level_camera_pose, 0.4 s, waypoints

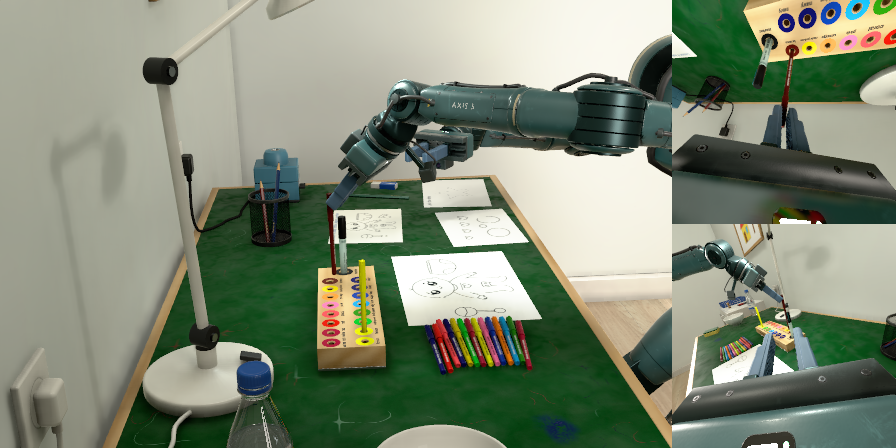R 139 416 1565, -57 0 -82, -82 1 57, 26. L -16 413 1307, -58 78 26, -41 -1 -91, 8. Base. Camera 594, -1 33 94, 100 4 0
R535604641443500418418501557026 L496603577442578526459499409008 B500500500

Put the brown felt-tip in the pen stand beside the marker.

L494607578442578525459499409000
